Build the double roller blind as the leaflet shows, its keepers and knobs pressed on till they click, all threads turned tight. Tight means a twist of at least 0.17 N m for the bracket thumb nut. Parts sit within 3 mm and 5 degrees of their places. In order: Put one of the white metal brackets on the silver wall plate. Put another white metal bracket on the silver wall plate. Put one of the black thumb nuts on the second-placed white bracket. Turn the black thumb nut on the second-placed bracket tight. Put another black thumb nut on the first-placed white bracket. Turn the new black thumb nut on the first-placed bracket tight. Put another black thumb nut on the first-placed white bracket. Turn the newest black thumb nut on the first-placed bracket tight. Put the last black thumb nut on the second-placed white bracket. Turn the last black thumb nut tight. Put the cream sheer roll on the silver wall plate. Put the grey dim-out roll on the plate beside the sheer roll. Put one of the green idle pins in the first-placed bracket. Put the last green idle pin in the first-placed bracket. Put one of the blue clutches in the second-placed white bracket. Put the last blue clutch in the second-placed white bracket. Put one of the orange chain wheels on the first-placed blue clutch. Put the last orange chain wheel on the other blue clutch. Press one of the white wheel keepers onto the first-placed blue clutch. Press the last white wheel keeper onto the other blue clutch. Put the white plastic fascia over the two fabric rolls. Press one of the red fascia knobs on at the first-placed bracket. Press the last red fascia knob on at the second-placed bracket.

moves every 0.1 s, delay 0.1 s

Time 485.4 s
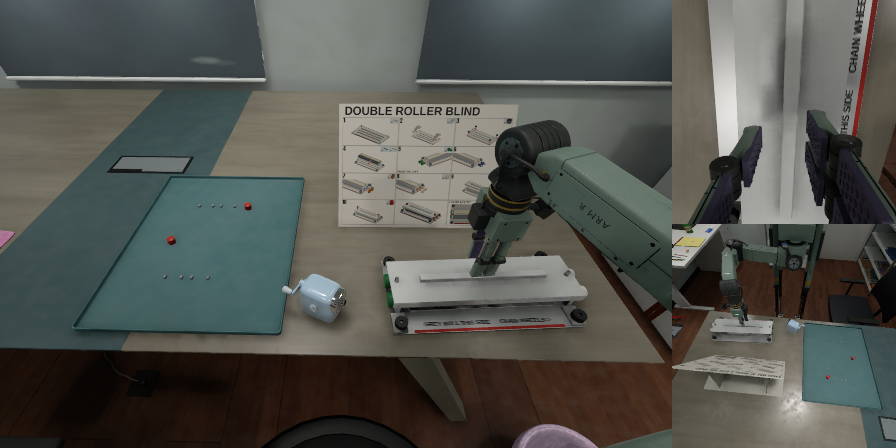C545 R567616353502600500511500401034e590559268 E502545

R443485511499492500500
R441487512500491501500
R441490512500491501500e486496537
R441492512500491501500
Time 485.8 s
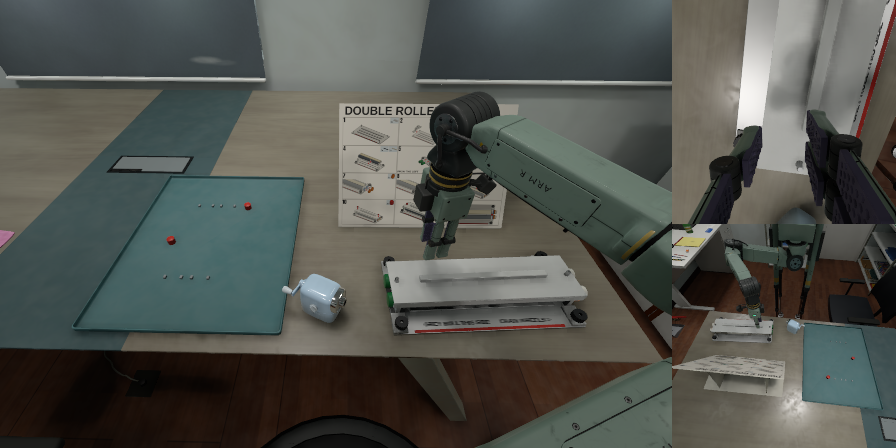C545 R542610358502600500523499403034e585555282 E502545

R442494512500491501500
R441495512500491501500
R441496512500491501500
R441497512500491501500
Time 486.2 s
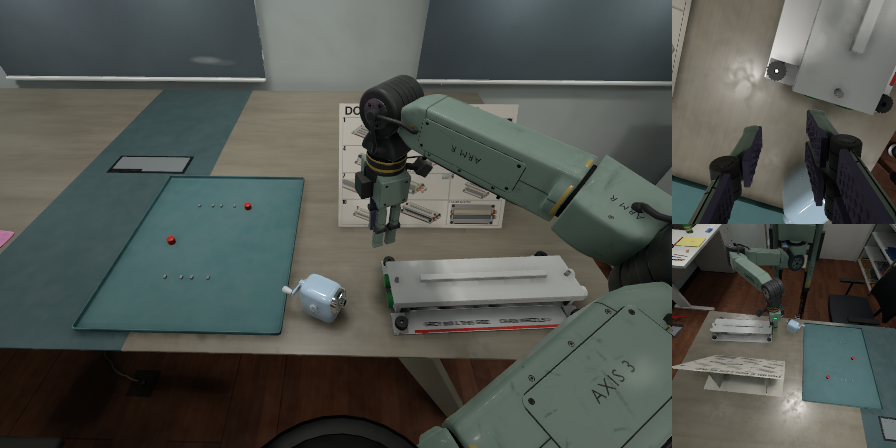C545 R517607363502600500536499407034e576553299 E502545

R441498512500491501500
R440499512500491501500e464500540
R440501512500491500500e462503538
R441502512501491500500
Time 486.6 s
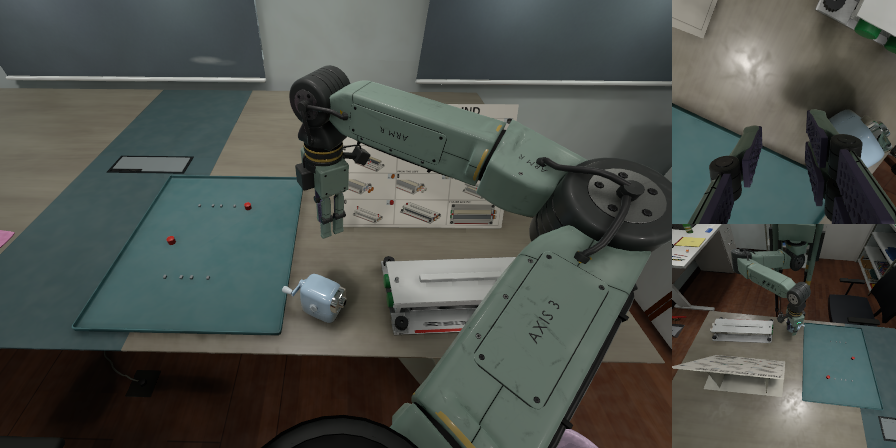C545 R492606368501600499548499412034e561552316 E502545

R439503513501491501500
R441504512501491501500
R440505512500491501500
R441506512500491501500
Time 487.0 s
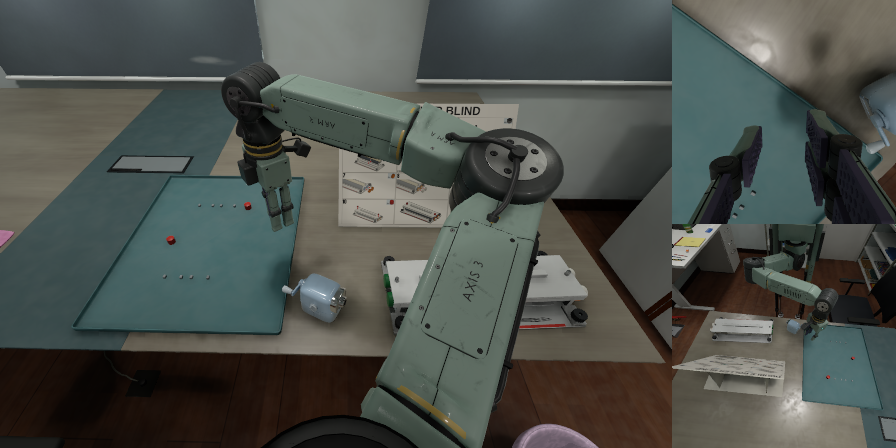C545 R466608373501600499559499420034e541552329 E502545

R441507512501491501500
R441509512501491501500
R441510512501491501500
R443512512501491501500
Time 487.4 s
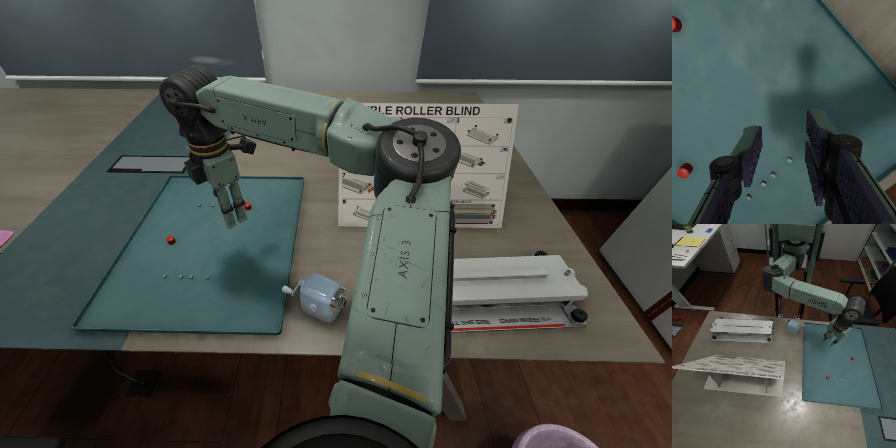C545 R441611378501600499569499428034e517555337 E502545

R443515512501491501500
R443517512501491501500
R446518512501492501500
R450518511501493501500
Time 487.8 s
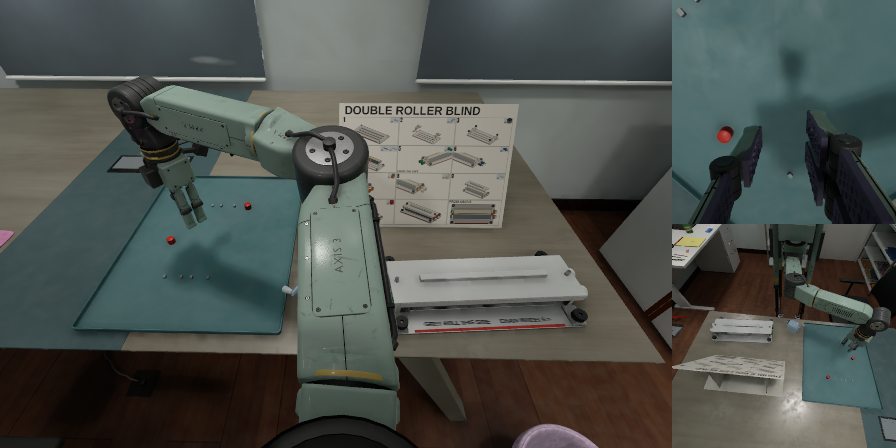C545 R417617383500600499578499438034e492561339 E502545

R461515509501494501500
R475510506502496500500
R488505504
hold
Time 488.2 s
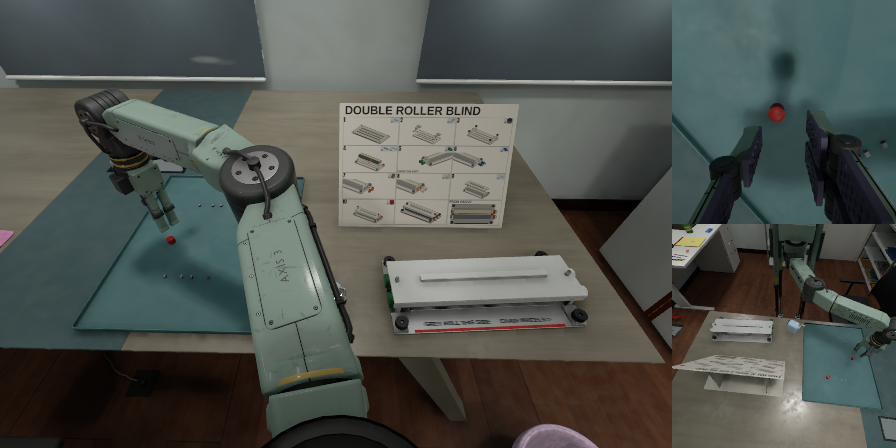C545 R402623386500600500583499444034e476564336 E502545

R501500502500500501500
hold
hold
R500514500
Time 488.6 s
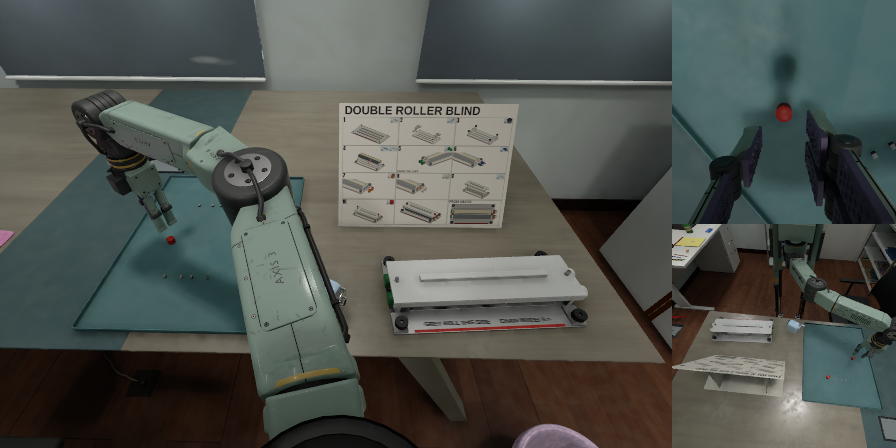C545 R402623386500600500583500444034e477564336 E502545

R500527501
R500531501
R500524500
R500519500
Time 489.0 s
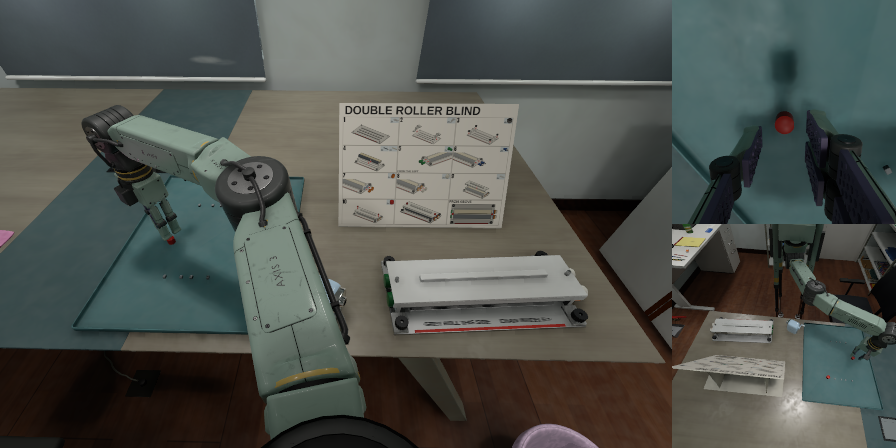C545 R401633387500600499583500444034e477570336 E502545

R500516500
R500510500
hold
hold
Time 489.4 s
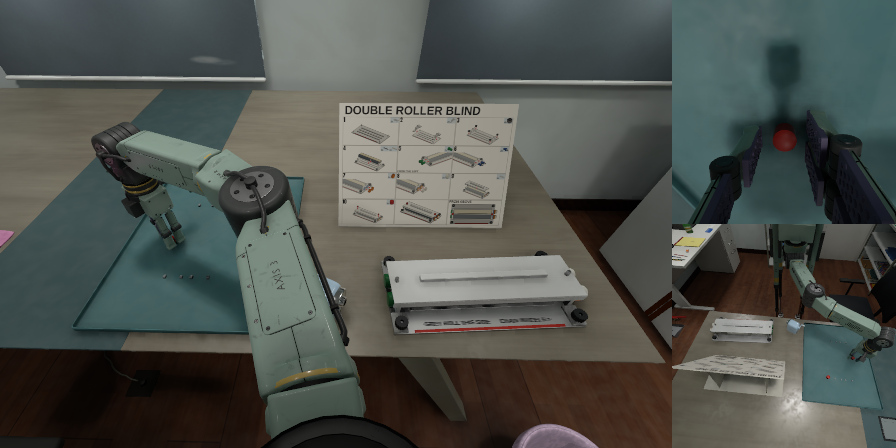C545 R402638387499600500583500444034e477572337 E502545

R500499500500500500466
hold
hold
hold
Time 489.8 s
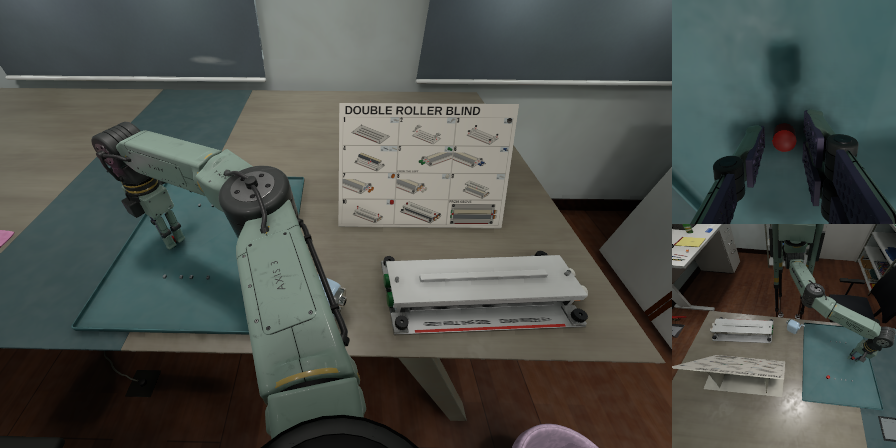C545 R402638387499600500583500444023e477572337 E502545

hold
hold
hold
hold
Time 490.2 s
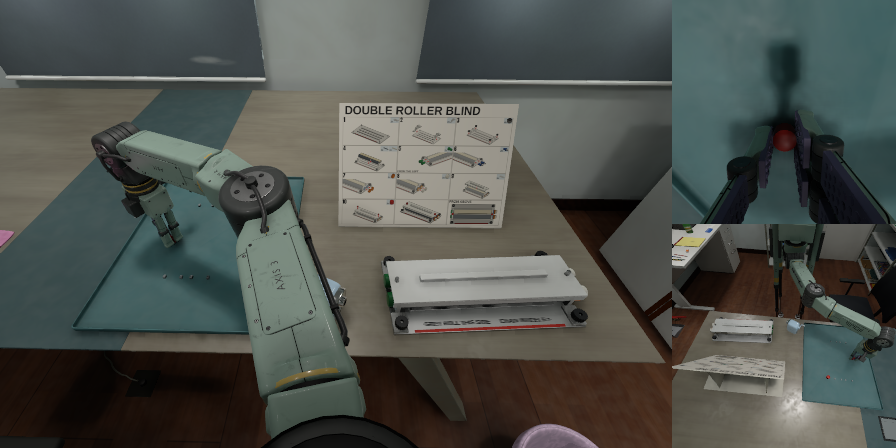C545 R402638387499600500583500444016e477572337 E502545

hold
hold
R501488500
R505477500
R521477499
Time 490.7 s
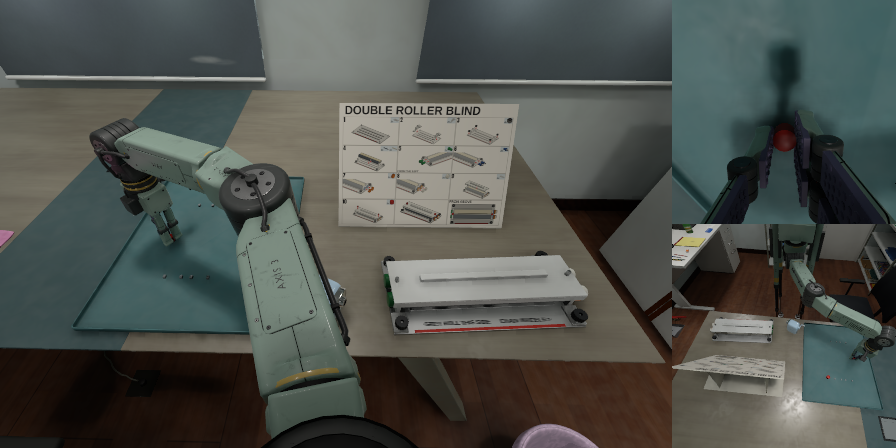C545 R402633387499600500583500444016e478569337 E502545

R539485498500501500500
R552491498500502500500
R558492496e560495506
R558493494499502500500
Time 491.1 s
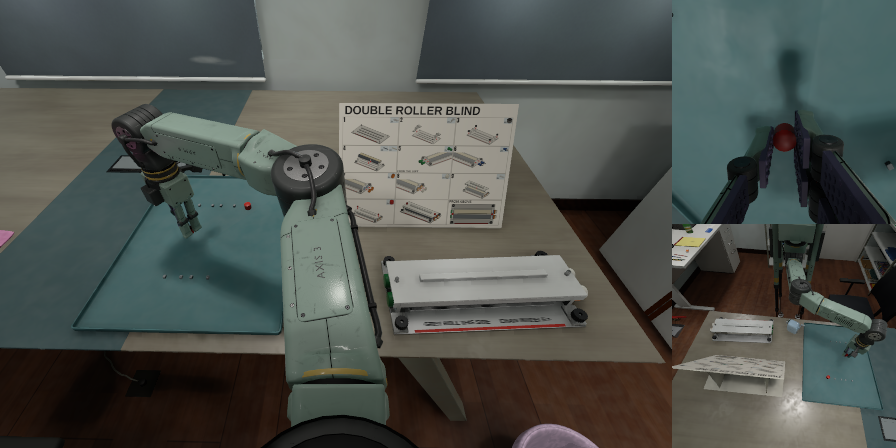C545 R421628385499600501582501443016e500565340 E502545

R560494493
R558494492498502499500
R558493490498502499500
R558493488499502500500
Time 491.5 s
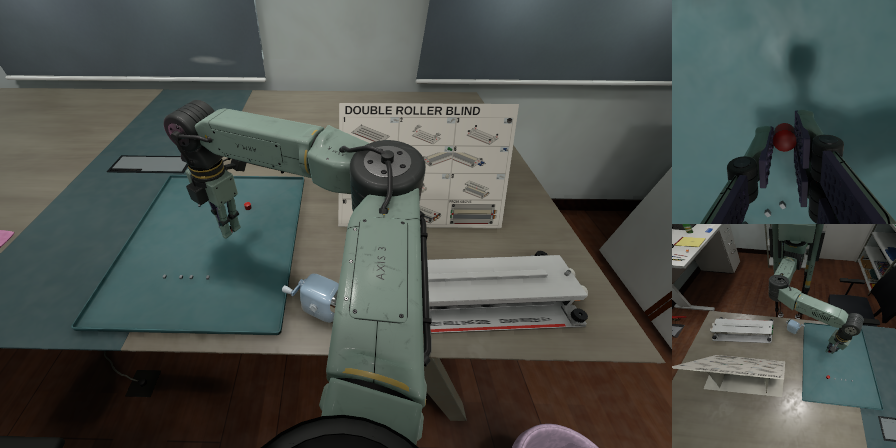C545 R446625382499600500580501440016e525562337 E502545

R558493487
R557493486499502499500
R558493484499502499500
R556493483499502500500e548500472
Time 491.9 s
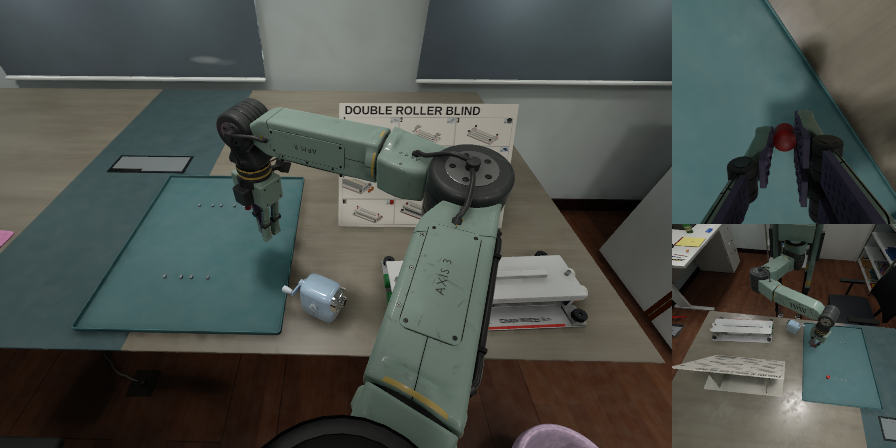C545 R470622376499600501579501438016e547559327 E502545

R556493482499502500500e546500469
R555493480
R555493478499502499500
R554492477499502500500
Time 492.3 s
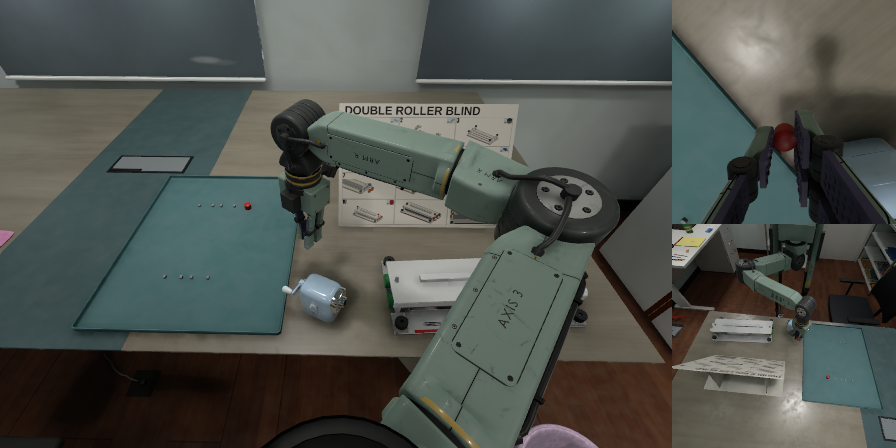C545 R494619367499600501577501436016e566558313 E502545

R553493476499502500500
R554493475499502500500
R552492474499502500500
R551492473499502500500e527503452
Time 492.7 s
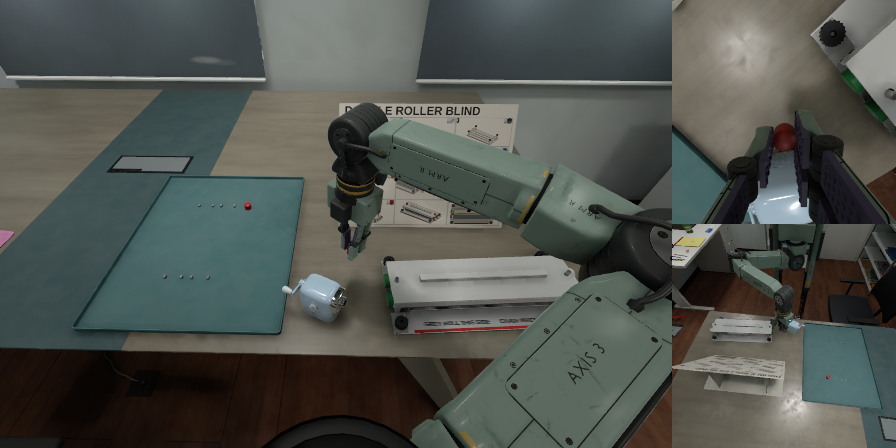C545 R516616357499600500575501434016e581557293 E502545

R546493474499502499500
R534495480
R523496486
R512498493500501500500
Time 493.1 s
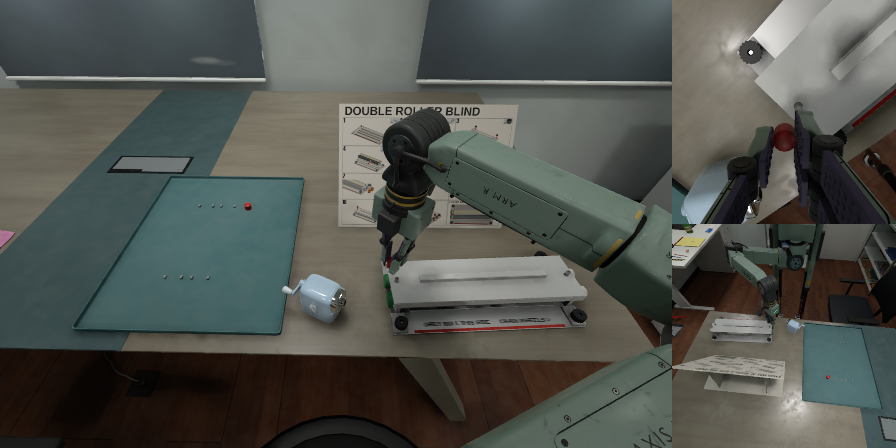C545 R531613348499600500574500433016e588558277 E502545

hold
R500500500500500500500
hold
R500502500
R502511502
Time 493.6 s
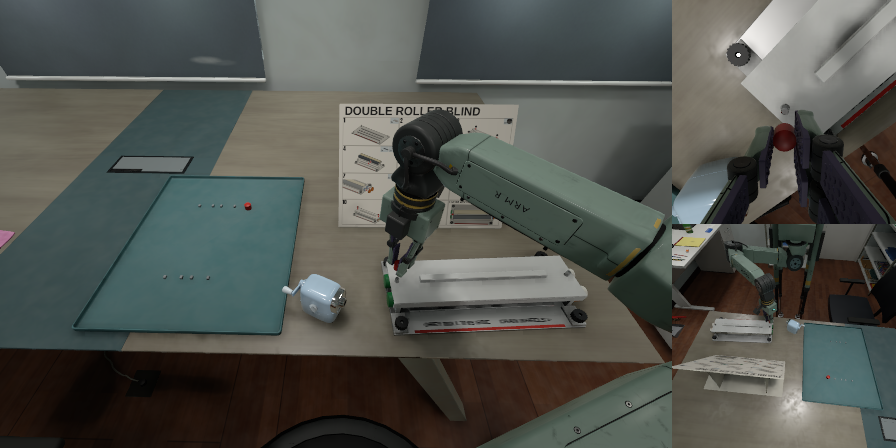C545 R532613347499600500574501432016e588558276 E502545

R503520504
R502522504
R501517502
R500509501
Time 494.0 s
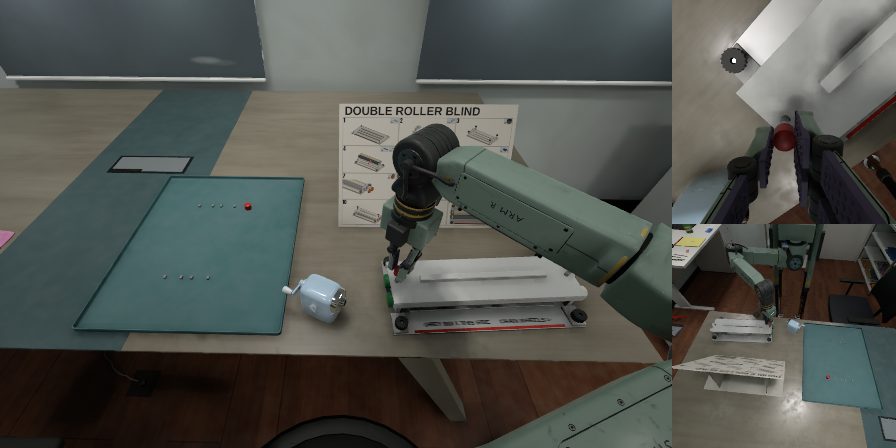C545 R533621349499600500574500432016e589562277 E502545

R500503500
hold
hold
R500501500
R500503500
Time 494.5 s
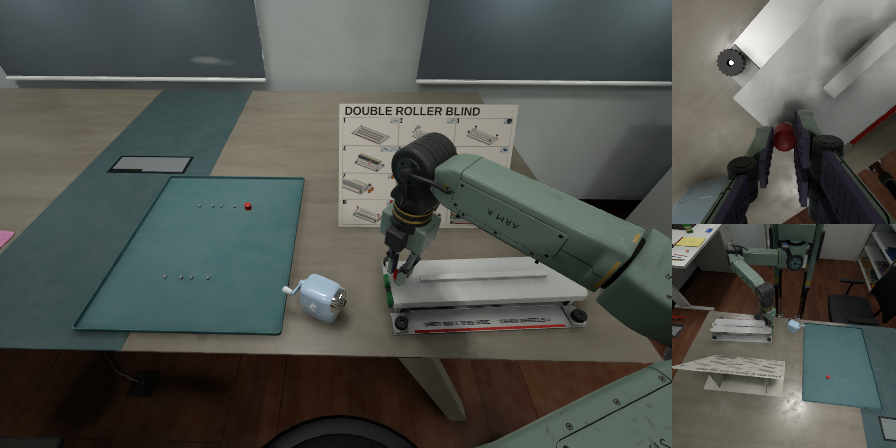C545 R533622349499600500574501432016e589563277 E502545

R500505500
R500506500
R500507500
R500506500
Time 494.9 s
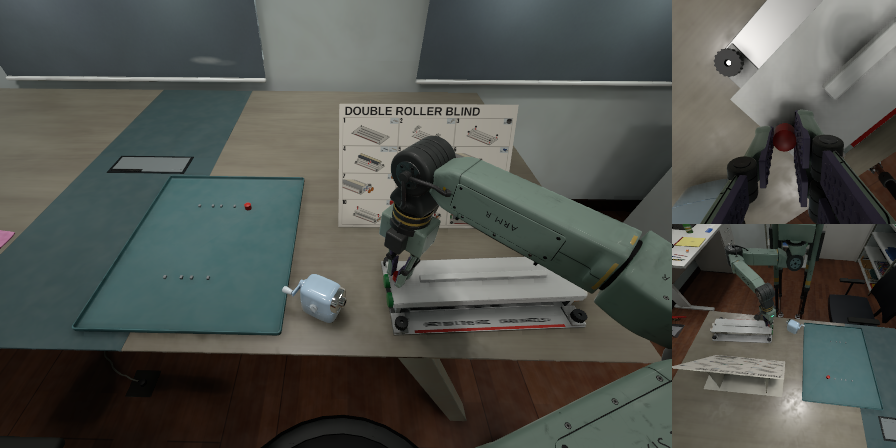C545 R533624349499600500574500432016e589564277 E502545

R500506500
R500506500
R500509500
R500511500
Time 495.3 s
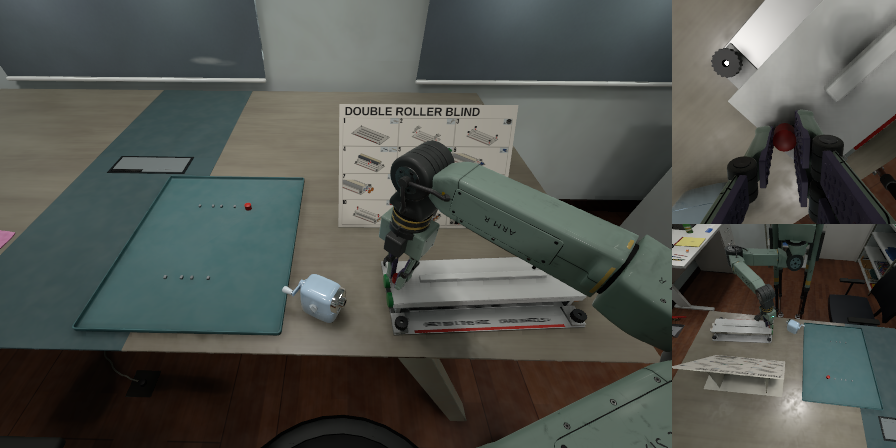C545 R533625349499600500574501432016e589564277 E502545

R500513500
R500514501
R500513501
R500499501
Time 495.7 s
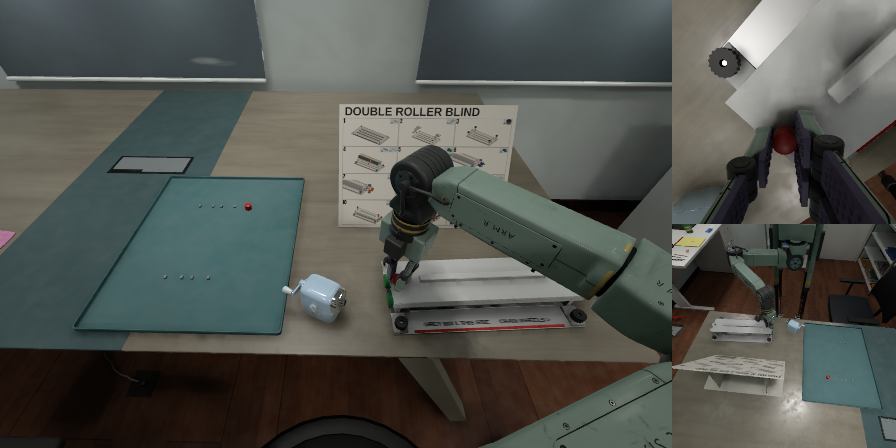C545 R533627349499600501574501432016e589565277 E502545

hold
hold
hold
hold
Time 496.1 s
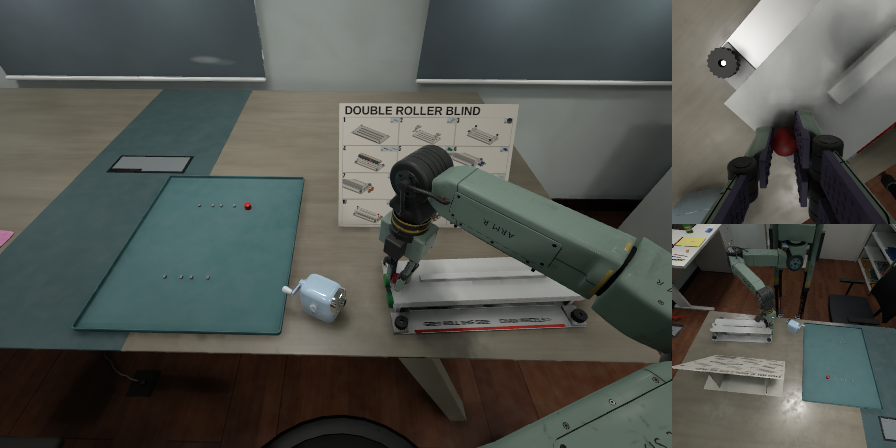C545 R533627349499600500574501432015e589565277 E502545

hold
R500497500
R500496500
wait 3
R500500500
hold
hold
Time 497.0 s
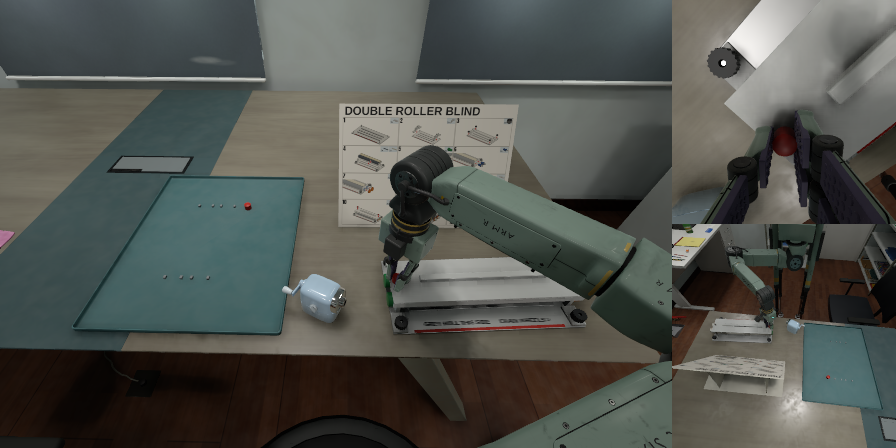C545 R533627349499600500574501432015e589565277 E502545

hold
R500499499500500500512
hold
hold
R500501500
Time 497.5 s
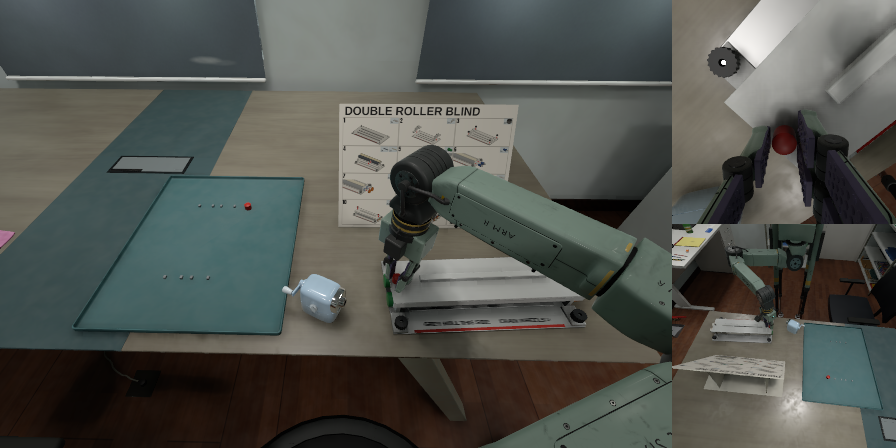C545 R533627348499600500574501432027e589565277 E502545

hold
hold
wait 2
R500487501
R497474503500500500506
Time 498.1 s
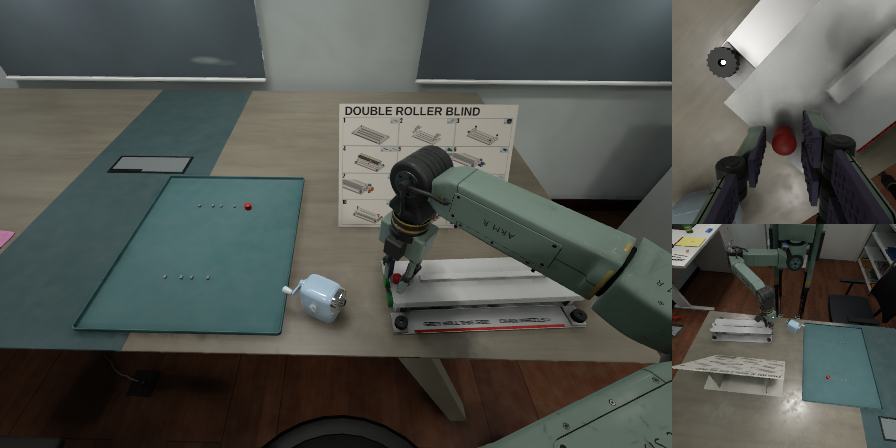C545 R533627348499600500574501432028e589564277 E502545

R487470510500500499500
R476473517501501498500
R465476525502501498500
R460479529502501497500
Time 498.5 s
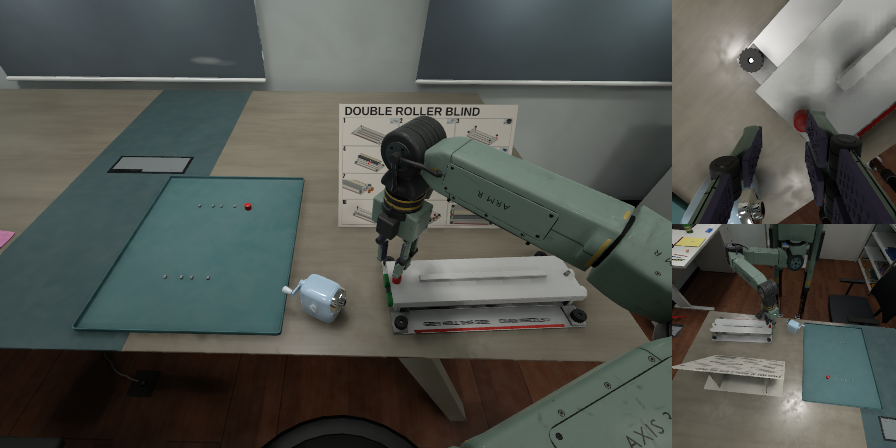C545 R526614354501600501573500432034e584556287 E502545

R456482531502502497500
R455486532503502497500
R454490533504501497500
R456494532503501497500
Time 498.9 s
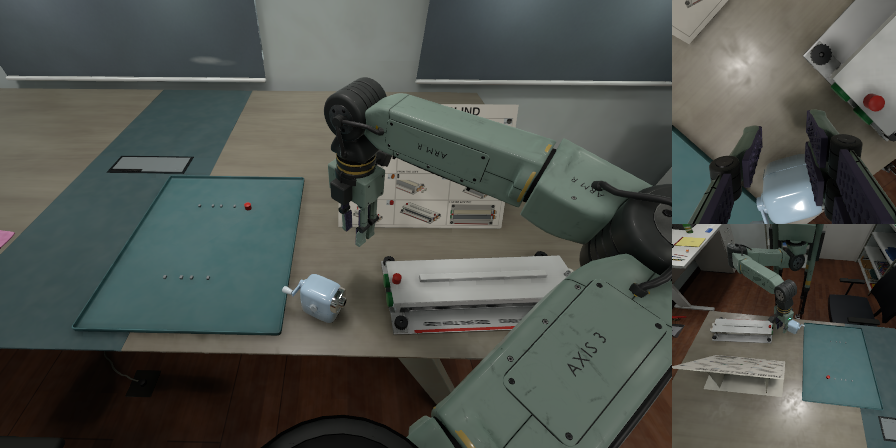C545 R508608367506600504571499430034e570549306 E502545

R454496532503502498500e460498539
R455499532504502498500
R455502533504501497500
R454503533504501497500
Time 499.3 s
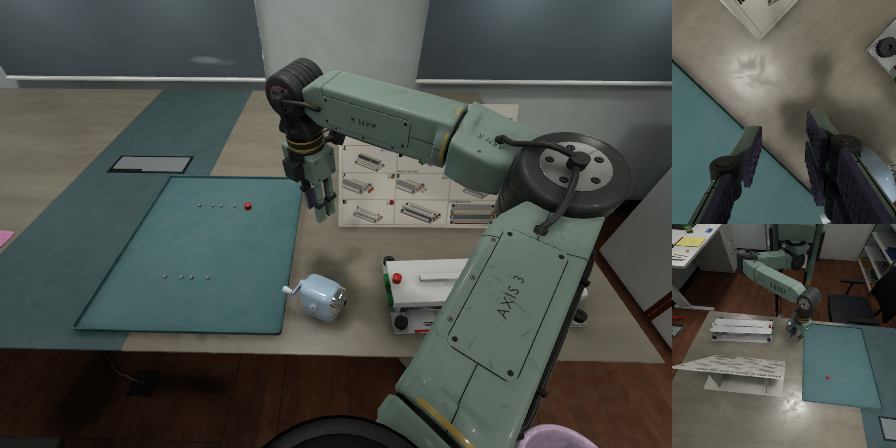C545 R489606381510599508570499428034e551548322 E502545

R454506533504501497500
R455508533504501498500
R455511533504502498500
R456513532504502497500
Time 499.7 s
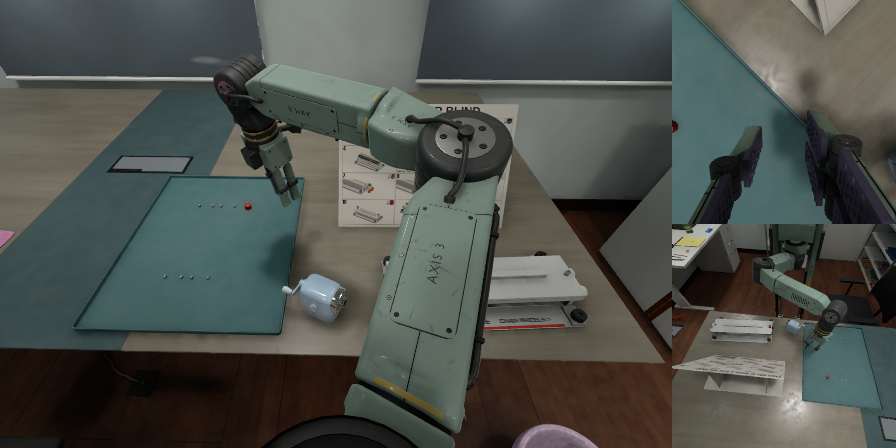C545 R469608395514598512568499427034e529550333 E502545

R458517531504501497500
R458521531504501498500
R462524530504501498500
R465524527503501498500
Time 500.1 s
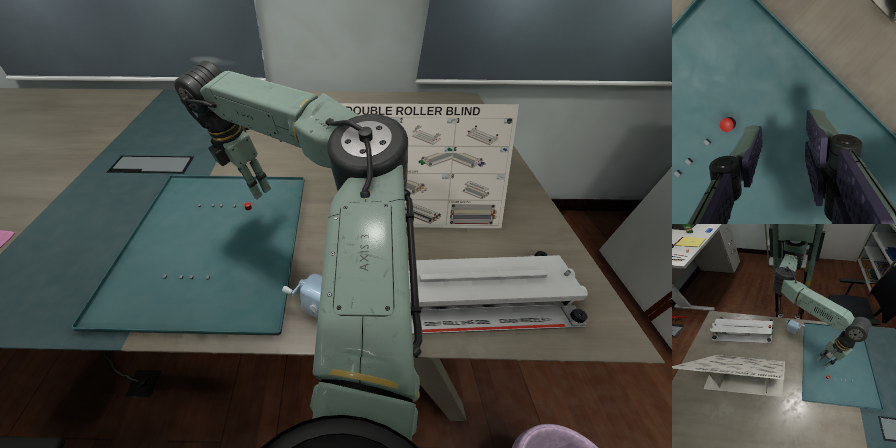C545 R451616408518597515566499425034e504557339 E502545

R474520520503500498500
R483514514
R493507507502500499500
R498503503
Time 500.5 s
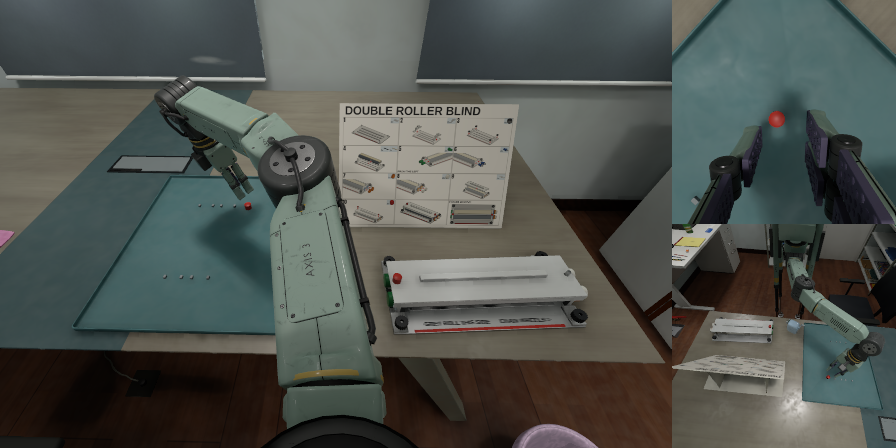C545 R440623415521596517566499425034e489563339 E502545

hold
hold
R501500500
hold
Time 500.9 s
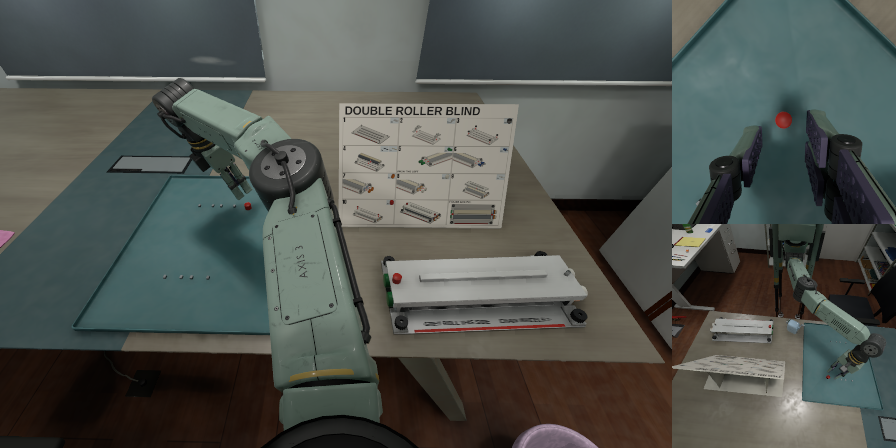C545 R440623416521596518566500425034e489563339 E502545

R502507501
R503520503
R504528504
R503526503
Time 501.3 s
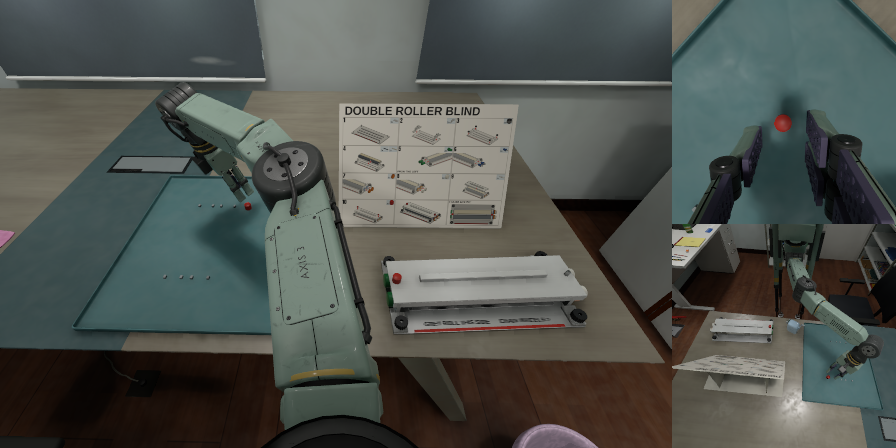C545 R441628416521596518566499425034e489566339 E502545

R502522502
R501517501
R500512500
R500506500
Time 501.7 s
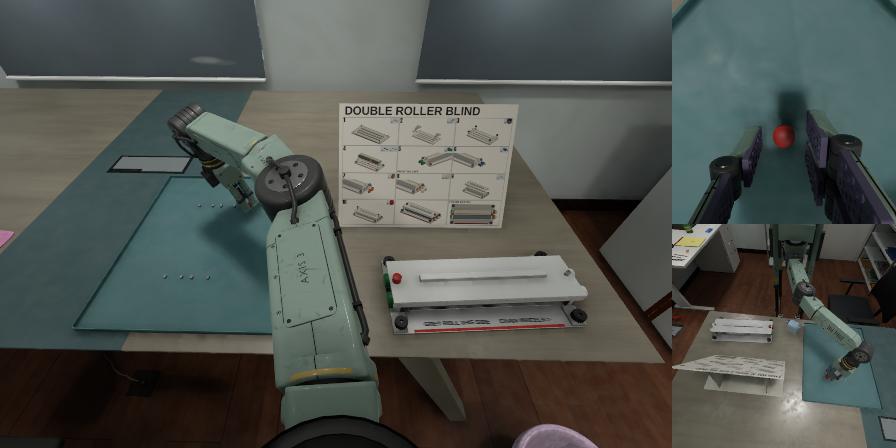C545 R442637417521596518566500425034e489570339 E502545

hold
hold
R499500500500500501466
hold
hold
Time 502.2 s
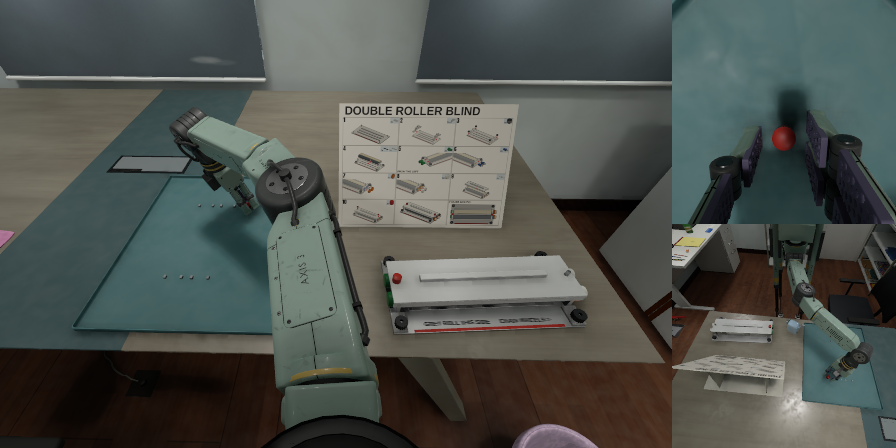C545 R442638417520596518566500425032e490570339 E502545

hold
hold
hold
hold
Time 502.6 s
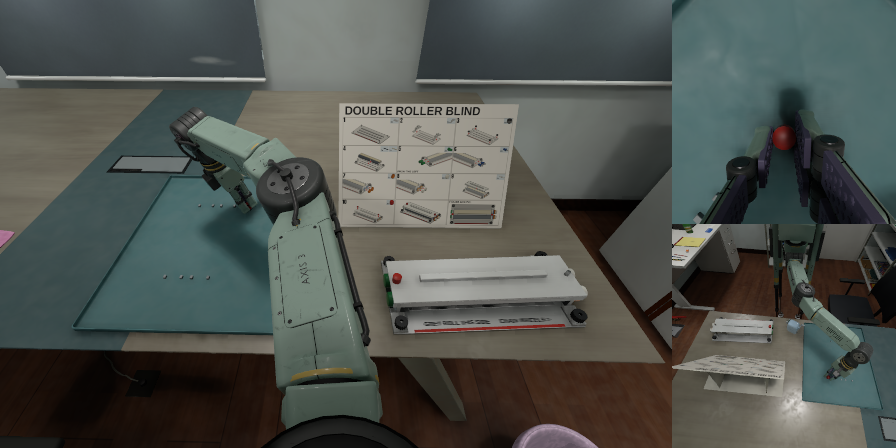C545 R442638417520596518566500425016e490570339 E502545

hold
hold
hold
R501488499
R505476498500501500500
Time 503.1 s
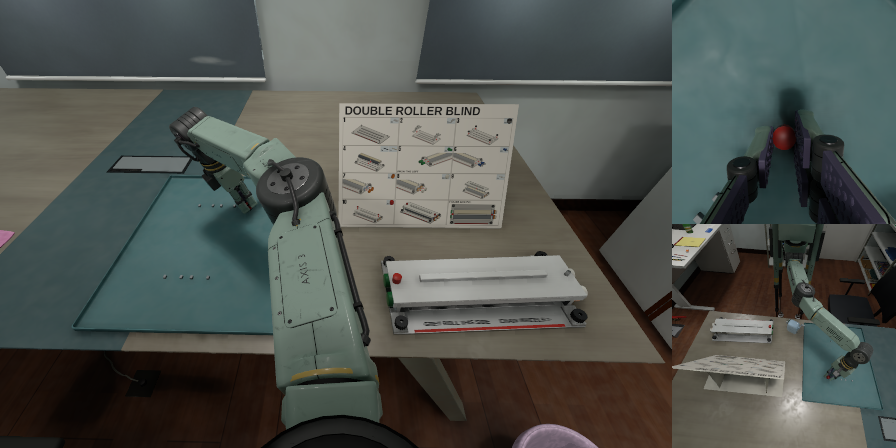C545 R442638417520596518566500425016e490569339 E502545

R519471493500502500500
R534475488500504500500
R545477485499505500500
R551477482499506500500
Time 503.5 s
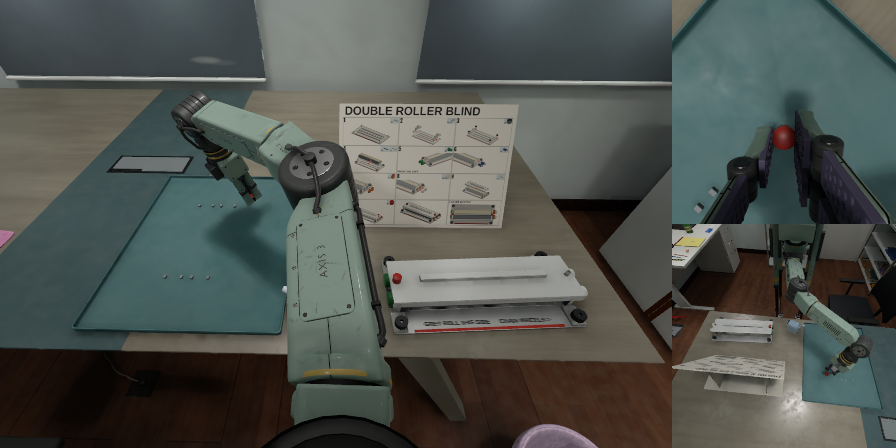C545 R451626414521596518563501422016e506561339 E502545

R553479480499506501500
R553481480498506501500
R554483480498506500500
R555484480499507500500
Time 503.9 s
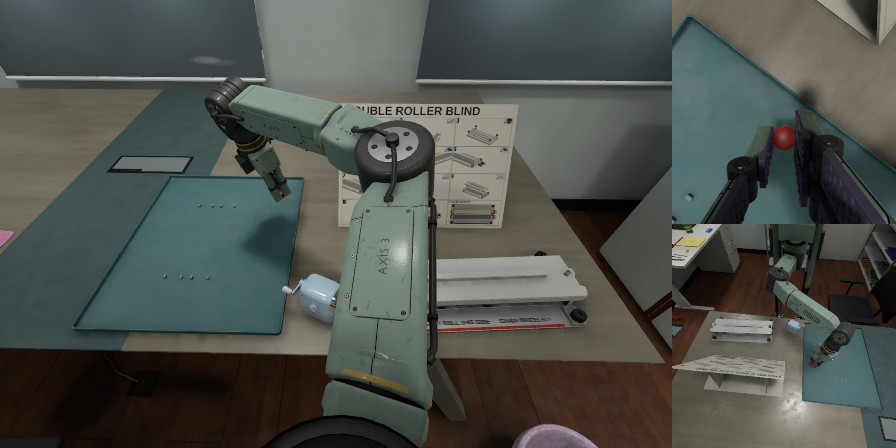C545 R473618405521596516557501418016e530553334 E502545

R554487480499506500500
R556488480499506500500e546492476
R555489480499506500500
R556490480499507500500
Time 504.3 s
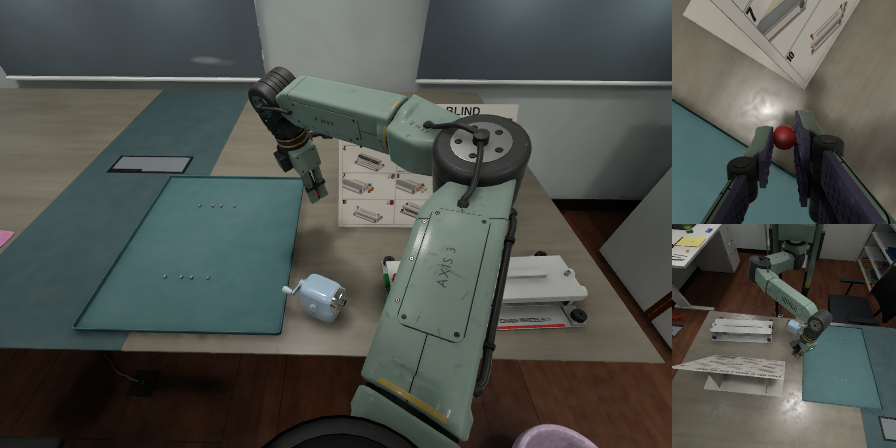C545 R496612397522596514549501413016e549549323 E502545

R556491480499507500500
R557493479499507500500
R556493479499506500500
R555493480499506500500
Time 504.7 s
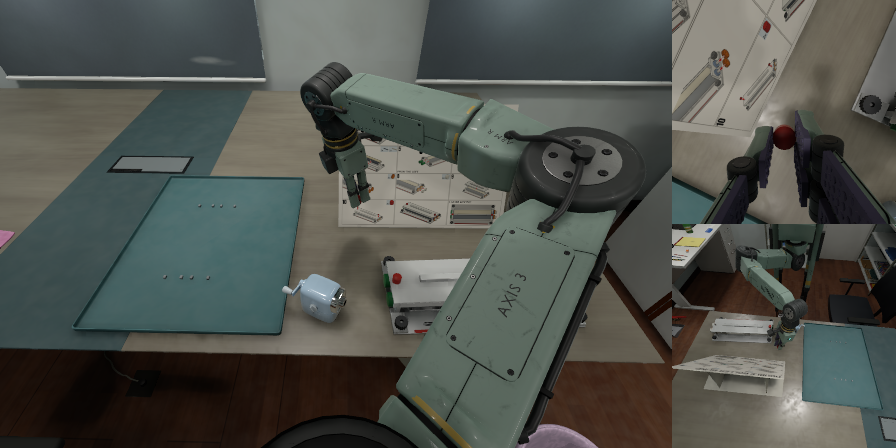C545 R520609388523597511541501409016e565545309 E502545

R556495480499506500500
R555496480499506499500
R555497480500507499500
R556497479500507500500
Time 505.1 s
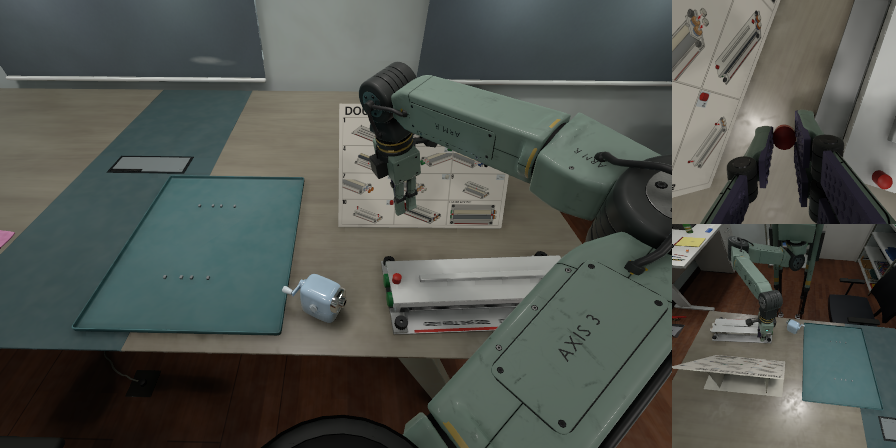C545 R543606379525597509532500405016e576544294 E502545

R556499479499506500500
R555500479499506499500
R556501479500506499500e515505469
R556502480500506499500
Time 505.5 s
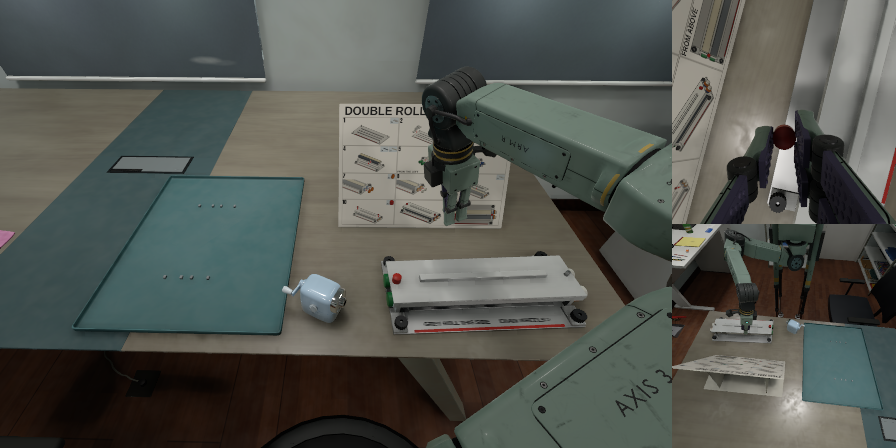C545 R567606370525597506523500403016e583544280 E502545

R555504480500506500500
R555506480500507500500
R556508479500507499500
R554510480500506499500
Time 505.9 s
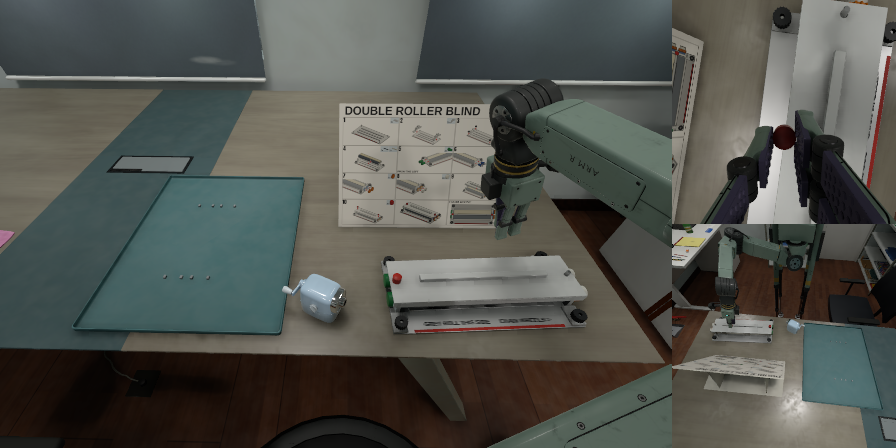C545 R590608362525597504514500401016e587547269 E502545

R554512480500506499500
R549511481500505499500
R538509485500504499500
R525506491500503499500
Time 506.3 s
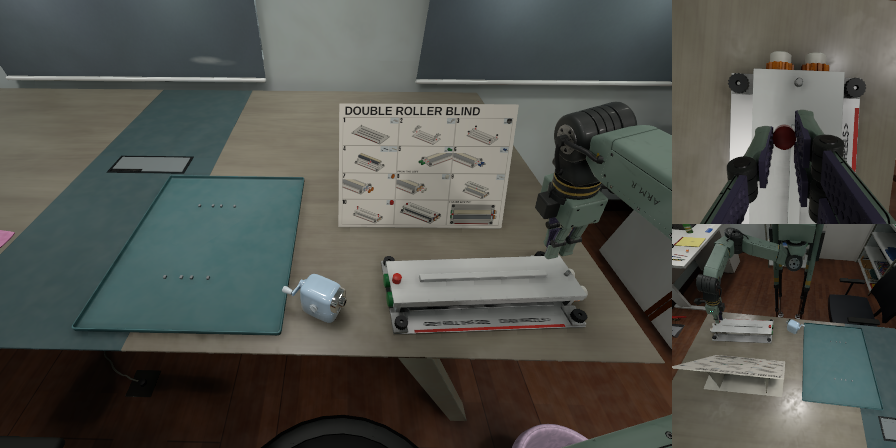C545 R612612354526596502506500400016e589551262 E502545

R512503496
R504501499
hold
hold
